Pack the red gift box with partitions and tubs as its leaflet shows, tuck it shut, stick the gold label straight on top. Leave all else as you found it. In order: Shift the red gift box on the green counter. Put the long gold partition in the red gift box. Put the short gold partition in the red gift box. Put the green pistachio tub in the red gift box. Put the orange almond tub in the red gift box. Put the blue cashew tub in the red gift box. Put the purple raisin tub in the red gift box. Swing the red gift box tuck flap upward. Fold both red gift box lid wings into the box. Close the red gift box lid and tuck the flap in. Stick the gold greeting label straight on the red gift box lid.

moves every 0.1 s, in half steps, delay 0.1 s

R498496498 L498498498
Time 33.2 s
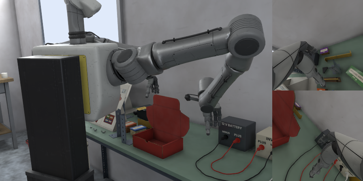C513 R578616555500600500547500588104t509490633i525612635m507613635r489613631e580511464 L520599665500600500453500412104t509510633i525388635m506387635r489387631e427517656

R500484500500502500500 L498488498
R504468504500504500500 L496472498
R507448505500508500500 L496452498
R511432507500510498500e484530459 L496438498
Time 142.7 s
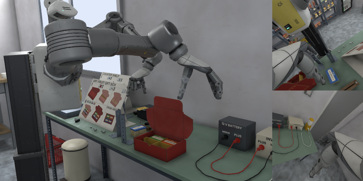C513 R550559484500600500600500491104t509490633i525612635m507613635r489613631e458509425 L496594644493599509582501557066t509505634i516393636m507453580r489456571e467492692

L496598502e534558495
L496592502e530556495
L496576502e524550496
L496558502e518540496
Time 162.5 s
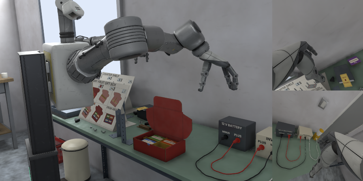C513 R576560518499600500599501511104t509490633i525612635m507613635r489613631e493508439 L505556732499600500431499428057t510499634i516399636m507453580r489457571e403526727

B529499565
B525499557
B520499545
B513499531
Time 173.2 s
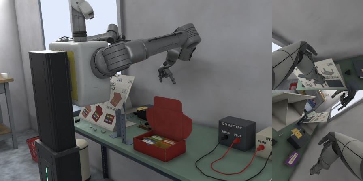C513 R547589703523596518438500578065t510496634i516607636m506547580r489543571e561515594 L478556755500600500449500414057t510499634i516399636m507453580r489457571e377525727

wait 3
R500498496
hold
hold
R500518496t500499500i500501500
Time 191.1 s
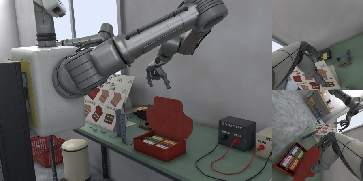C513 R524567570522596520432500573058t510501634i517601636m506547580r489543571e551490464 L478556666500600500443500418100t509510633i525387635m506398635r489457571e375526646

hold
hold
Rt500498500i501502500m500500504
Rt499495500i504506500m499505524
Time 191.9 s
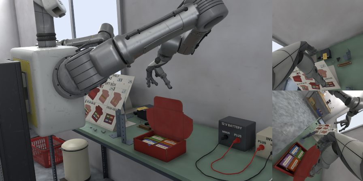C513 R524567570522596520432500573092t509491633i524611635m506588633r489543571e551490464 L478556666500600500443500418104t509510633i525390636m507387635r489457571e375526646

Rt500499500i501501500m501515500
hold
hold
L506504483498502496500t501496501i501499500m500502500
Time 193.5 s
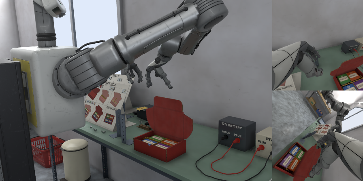C513 R524567570522596520432500573104t509490633i526613635m507613635r489543571e551490464 L497573633534587465429499429037t514476634i526422636m507423635r489457571e374544645

L512510477493504493500t500498500i500505500m500505500
L505504487t500498500i500504500m500504500
L499500494498500498500i500502500m500501500
L500498496t500494499i500503499m500503499r500500499
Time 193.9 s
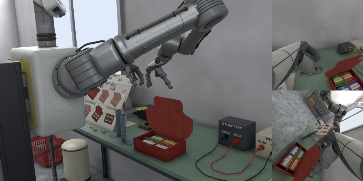C513 R524567570522596520432500573104t509490633i526613635m507613635r489543571e551490464 L500575629537584461428500431025t515471634i526429636m507430635r489457571e375549645

Lt500499500i500501500m500501500r500500501
Lt500499500i500502500m500502500r500500501
Lt500495499i499504499m500503499r500499499
L500498496t499500500i500501500m499500500r500499500
Li500498500m500498500
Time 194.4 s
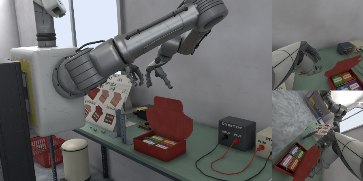C513 R524567570522596520432500573104t509490633i526613635m507613635r489543571e551490464 L500575629537584460428500431019t516467634i525432635m507432635r489457571e375549645

L500498496r500501501
hold
L500498496
hold
R496496498
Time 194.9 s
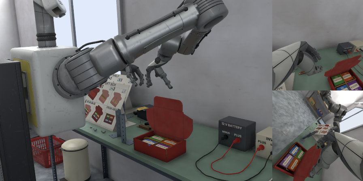C513 R524567570522596520432500573104t509490633i526613635m507613635r489543571e551490464 L500575629537584460428500431022t515468634i525430635m507430635r489457572e375550645

R487490507507502507500
R468480525516504517500
R454466544524506526500e517542508
R445448559536510537500e521554506
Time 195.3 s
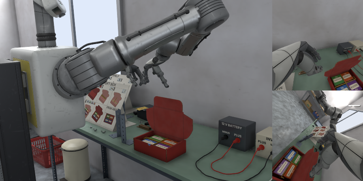C513 R519564574514595527434489574104t509490633i526613635m507613635r489543571e552492465 L500575629537584460428500431022t515468634i525430635m507430635r489457572e375550645

R450430569542518544500e524568504
R468418571545530550500e526582504
R498412566543542556500e526596500
R533422555538552559500e526608496 Le504498502
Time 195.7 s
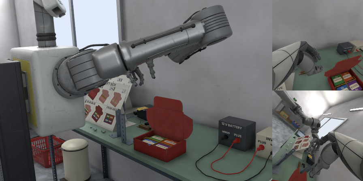C513 R509548591491584554458448574104t509490633i526613635m507613635r489543571e556503466 L500575629537584460428500431022t515468634i525430635m507430635r489457572e375550645

R572450538525560556500e521616492
R594482517513566555500e517620486
R606522496497568551500e511616487
R600556475484564546500e503614488
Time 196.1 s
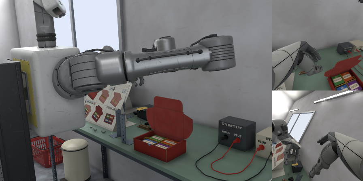C513 R525540599487571570518433572104t509490633i526613635m507613635r489543571e560523464 L500575629537584460428500431022t515468634i525430635m507430635r489457572e375549645

R583582458474554541500e498602482
R561594446465544535500e494588482
R541592440465534529500e492574483
R523580444468524523500e493556485
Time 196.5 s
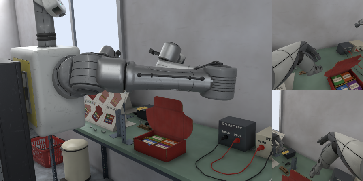C513 R542558590488581558561460569104t509490633i526613635m507613635r489543571e560544460 L500575629537584460428500431022t515468634i525430635m507430635r489457572e375549645

R510560453473514517500e493538491
R503538468481508510500e496522496
R501516484e498510500
Re500500502
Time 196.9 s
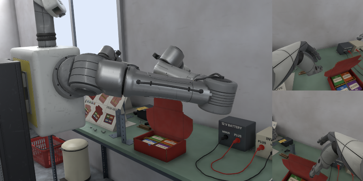C513 R543570581483587545571479567104t509490633i526613635m507613635r489543571e558553457 L500575629537584460428500431022t515468634i525430635m507430635r489457572e375549645

R500498496498500500500
hold
Rt500503501i500499500m500499500 Lt500501500i500499500m500499500
R498508502t501506501i500496501m500495500
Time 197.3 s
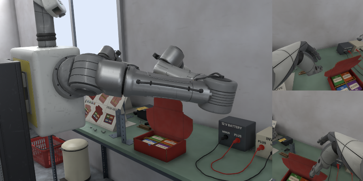C513 R544570581483588545571480567104t509490633i526612635m507613635r489543571e558553457 L500575629537584460428500431022t515468634i525430635m507430635r489457572e375549645

R495520509t501509500i500493500m500492500
R493530513t502510500i500491500m500490500
R491534515t502510500i500490500m500490500
R493530513t502510500i500490500m500490500
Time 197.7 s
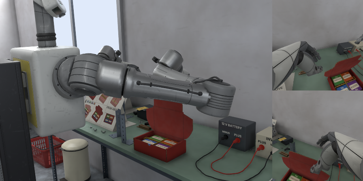C513 R543575583483588544571480568086t511501634i526602635m507603635r489543571e557556459 L500575629537584460428500431024t515469634i525429635m507429635r489457572e375549645

R493522509t502510500i500490500m500490500
R496514504t502510500i500490500m500489500
Rt502510500i500490500m500489500
Rt502510500i500489500m500489500
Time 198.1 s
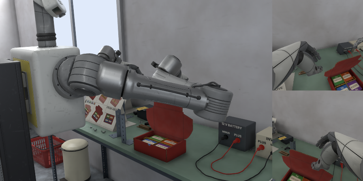C513 R542579585483588544571480567060t513514634i526589636m507589635r489543571e556560461 L500575629537584460428500431024t515469634i525429635m507429635r489457572e375549645

Rt501509500i500489500m500489500
Rt501509500i500489500m500489500
Rt501509500i500490500m500489500
Rt501507500i500494500m500495500
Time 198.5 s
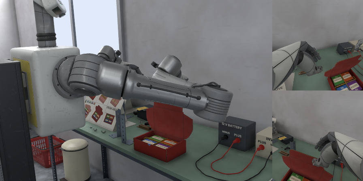C513 R542579586483588544571480567034t514526634i526575636m507575635r489543571e556560461 L500575629537584460428500431024t515469634i525429635m507429635r489457572e375549645

Rt500502500i500496500m500497500
Ri500499500
Rt500503499i500497499m500497499r500500499
Rt500501500i500499500m500499500r500501500
Rt500502500i500498500m500499500r500501500
Rt500507499i499497499m500497499r500500498
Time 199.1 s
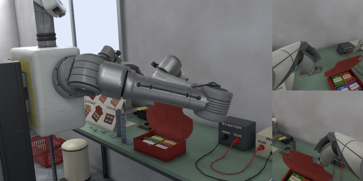C513 R542579586483588544571480567022t515531634i526569635m507569635r489544571e556560461 L500575629537584460428500431024t515469634i525429635m507429635r489457572e375549645

Rt500501500i500501500m500501500r500499500
hold
Rm500502501
hold
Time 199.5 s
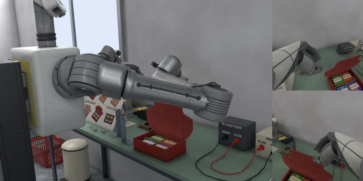C513 R542579586483588544571480567021t516533634i525569635m507570635r489543571e556560461 L500575629537584460428500431024t515469634i525429635m507429635r489457572e375549645

R496510500
R491524507
R487536511
R485542513
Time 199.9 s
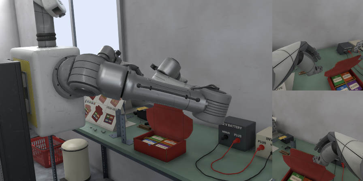C513 R541583587483588544571480568022t516532634i525570635m507570635r489543571e555563462 L500575629537584460428500431024t515469634i525429635m507429635r489457572e375549645

R487538511
R488526505
R492514501
hold
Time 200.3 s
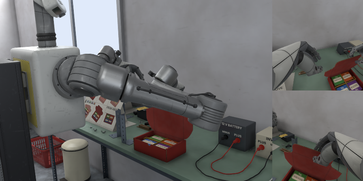C513 R538590589483588544571480568022t516532634i525570635m507570635r489543571e553569465 L500575629537584460428500431024t515469634i525429635m507429635r489457572e375549645

hold
Ri500499500m500499500
Rt501503500i500495500m500495500
Rt501504501m500495500
Ri500495500m500495500
Rt501504500i500495500m500495500
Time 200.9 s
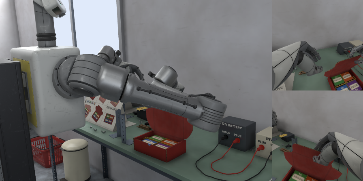C513 R538591590483588544571480567016t516534634i526566636m507566635r489543571e553570465 L500575629537584460428500431024t515469634i525429635m507429635r489457572e375549645

Rt501505500i500494500m500495500
Rt501505500i500494500m500494500
Rt501505500i500494500m500494500
Rt501505500i500495500m500495500
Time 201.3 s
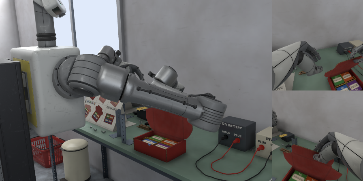C513 R538591590483588544571480567004t517540635i526560636m507560636r489543571e553570465 L500575629537584460428500431024t515469634i525429635m507429635r489457572e375549645

Rt500504499i499496499m500498499
Rt502518493i497491496m499493495r500501498
Rt504530485i496485492m499487491r500500497
Rt504535481i495482491m498484490r500500497
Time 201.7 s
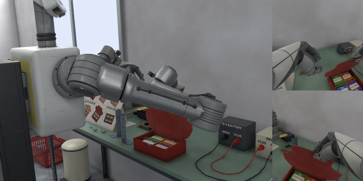C513 R538591590483588544571480567000t517542635i526557636m507556635r489543570e553570465 L500575629537584460428500431024t515469634i525429635m507429635r489457572e375549645

Rt504534482r500500497
R497496494505500493500t504535482m496484491r500500497
R493498491511500487500t505535482i491485493r500500497
R491500487516500482500t505535482r500501497e486534481
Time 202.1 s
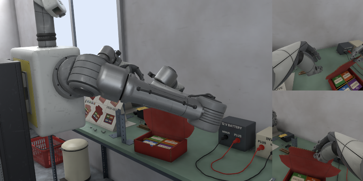C513 R538591590485588545571478567000t517542634i530554635m508556635r489544566e552571465 L500575629537584460428500431024t515469634i525429635m507429635r489457572e375549645

R489502485520500480500t505535482r500501497e482544478
R487504485522500478500t505535482i493483492r500501497e476554474
R485506485524500478500t505535482e470560475
R485508485524500478500t505534483i496481491m500482490r500501498
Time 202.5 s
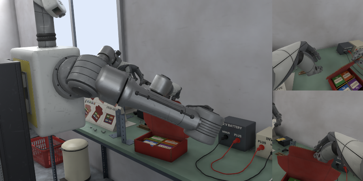C513 R536591588497582557566459563000t517544634i525557636m505557635r489545562e548580460 L500575629537584460428500431024t515469634i525429635m507429635r489457572e375549645

R487510485524500476500t504533484i502480491
R487514485524500476500t504532484r500502499
R485516487524500478500t503532484i499478490
R485520487522500478500t503531484m499482489e447560475
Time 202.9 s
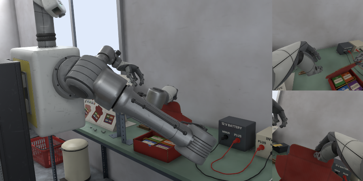C513 R534592585511570570556437554000t518545633i523559636m506557636r489546560e540593454 L500575629537584460428500431024t515469634i525429635m507429635r489457572e375549645

R487526489522500476500t502531484e443560473
R487538489522500478500t502531484e435564474
R489552491518500480500t504532483i496479490m498482489e430564476
R494550499511500487500t504531483m498482489e449544487
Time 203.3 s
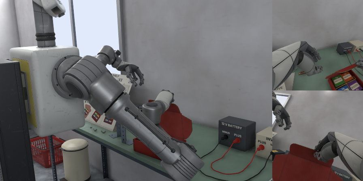C513 R531594582522554581544420541000t518546633i525559636m507558636r489547560e529605448 L500575629538584460428500431024t515469634i525429635m507429635r489457572e375549645

R500534504t504531483e476520496
Rt504533483i499481492
Rt504534482i500482492m499481490
Rt504535482i497483492
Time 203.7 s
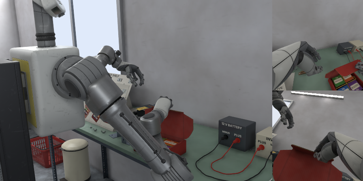C513 R531599582526548584538415537000t517544634i524556635m506559635r489547560e522611446 L500575629537584460428500431024t515469634i525429635m507429635r489457572e375549645

Rt504535482i492485493
Rt504530485i493486493m499484492
R496510498496500504500t501513495i498494498m500493497
R493514495t500499500i502500500m501500500
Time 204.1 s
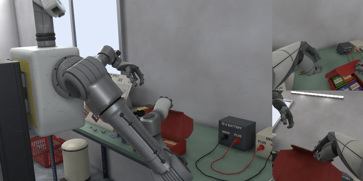C513 R531599582526548584539415537000t517543634i527556635m505559635r489547560e522611446 L500575629538584460428500431024t515469634i525429635m507429635r489457572e375549645

R493520493493500509500
R493522495491498511500i501500500m500500499
R494524497489498511500t500501499i501501499m500499499
R496524498487500511500t500500499i500502499m500498498
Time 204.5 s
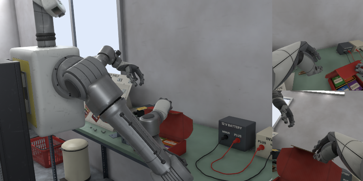C513 R529602581523552582542418540005t517540635i529557636m507564637r489547560e522611445 L500575629537584460428500431024t515469634i525429635m507429635r489457572e375549645

R498524500487500513500t500497499i500508499m499499498r500499502
R498524500485500515500t499493499i500511500m499500497r500498506
R498522502486500517500t499491499i499511500m499500497r500497507
R500518502485500515500i497506501r500498507
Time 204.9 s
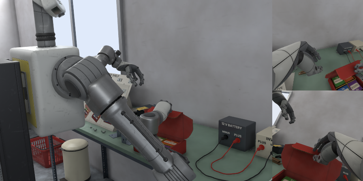C513 R528606580519560578549426546018t516535634i530564635m507572636r489546563e524609445 L500575629537584460428500431024t515469634i525429635m507429635r489457572e375549645

R502512500489500511500t500498501m500497499r500499505
Ri498501500
Rt500502501m500495500r500500502
Ri499500500
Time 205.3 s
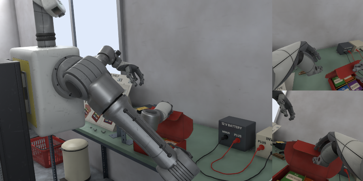C513 R528608580514566574554432550027t515529634i527570635m507574635r489543570e527607446 L500575629537584460428500431024t515469634i525429635m507429635r489457572e375549645

R500504498t500501500m499495500
R489498489m499495499 L505510493
R478488476498500502500e507492489 L511524489
R481468466495500507500 L517536484
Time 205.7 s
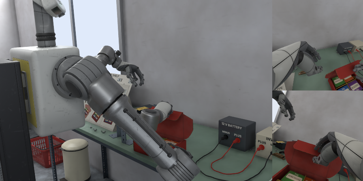C513 R527608579514566573554432551024t515530635i526570635m507571635r489544571e526607445 L500576629537584460428500431024t515469634i525429635m507429635r489457572e375550645

R492450461489500513500 L522546480
R506438459482500520500m500499500e564430492 L526556478
R522428460476500524500m500500501e580404495 L528560475
R537432466474498526500m500502501e580392493 L526556478
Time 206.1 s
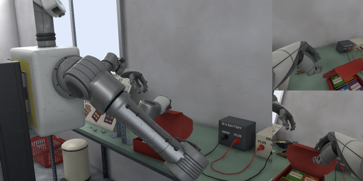C513 R525598572508573568560442555023t515530634i526570635m506568634r489544571e535598442 L505586625537584460427500431024t515469634i525429635m507429635r489457572e381559644

R548444475476498526500e569390490 L522548480
R565462488478498528500 L515534487
R582478498481498530500 L509522489
R591486504483498532500 L505512491
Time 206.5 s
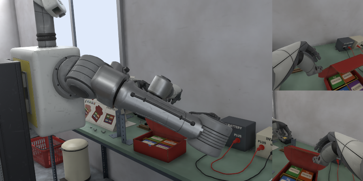C513 R536587566491583555568465564024t515531634i526570635m506570635r489544571e549575440 L510597622537584460427500431024t515469634i525429635m507429635r489457572e386569641

R593490505483498532500
R589500508483498530500
R579514509484498528500
R551534507492500517500
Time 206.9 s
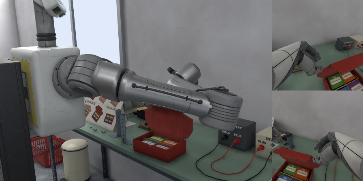C513 R554587567470585543572491569024t515531634i526570635m506570635r489544571e556557439 L511598621537584460428500431024t515469634i525429635m507429635r489457572e386571641

R518552504497502506500
R500552502e495528509
R496538500
R496522498
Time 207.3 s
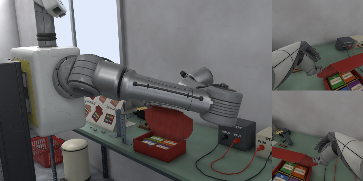C513 R561596569462584539573500569024t515531634i526570635m506570635r489544571e556557441 L511598621537584460428500431024t515469634i525429635m507429635r489457572e386571641

hold
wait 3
L498498498
L498498500
R496498500
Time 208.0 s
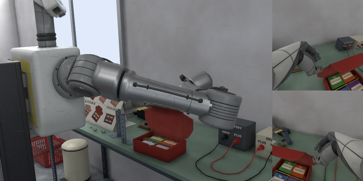C513 R561599569463584539573500569024t515531634i526570635m506570635r489544571e556559441 L511598621537584460428500431024t515469634i525429635m507429635r489457572e386571641

hold
R498498498 L498498498
hold
R500500498 L498500498
R498514500500498500500 L497512494
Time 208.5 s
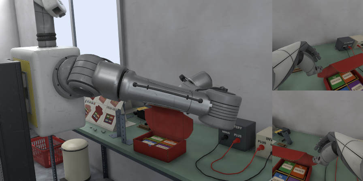C513 R560599569463584539573500569024t515531634i526570635m506570635r489544571e556559442 L511598621537584460428500431024t515469634i525429635m507429635r489457572e386571641

R496532504500496500500 L495530490500496500500
R497546506500494500500 L495546488500494500500
R497552506500494500500 L495554486500494500500
R494544505 L495548486500494500500
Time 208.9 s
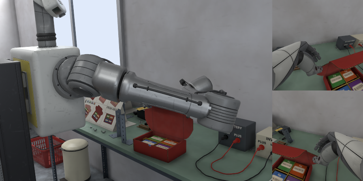C513 R560605570461584538571500571024t515531634i526570635m506570635r489544571e555562443 L510604620538584461429500429024t515469634i525429635m507429635r489457572e386576639

R496532502502498500500 L495534488e501524488
R496518500 L497516492
L498504496
hold
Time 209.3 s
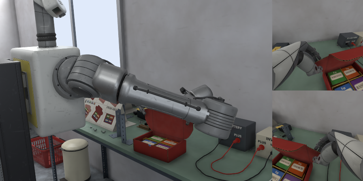C513 R559613571460584538569500572024t515531634i526570635m506570635r489544571e553567444 L510612618539584462431500428024t515469634i525429635m507429635r489457572e385581636

hold
Rt500502500i500499500m500499500
Rt501505500i500496500m500496500 Lt501496500i500503500m500504500
Rt501506500i500495500m500495500 Li500504500
Rt501505500i500495500m500495500 Lm500505500
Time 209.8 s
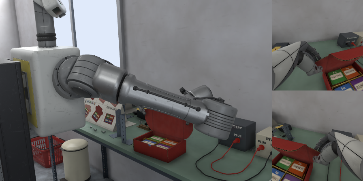C513 R559613571461584538569500572018t516534634i526568635m506568635r489544571e553567444 L510612618539584462431500428020t516467634i525431635m507431635r489457572e385582636

Rt501505500i500495500m500495500 Lt500497500i500504500m500505500
Rt501505500i500495500m500495500 Li500504500m500505500
Rt501505500i500495500m500495500 Lt500497500i500504500m500505500
Rt501505500i500494500m500495500 Lt500497500i500504500m500505500
